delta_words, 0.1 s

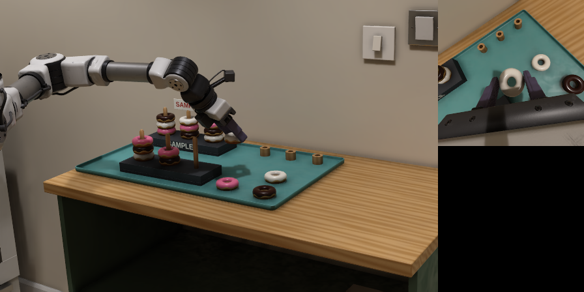R 15 509 1750, 54 78 33, 53 0 -85, 49. Camera 624, -1 29 96, 100 5 0

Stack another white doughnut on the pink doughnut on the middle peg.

R left 53 up 22 away 15 ccw 6 close 1
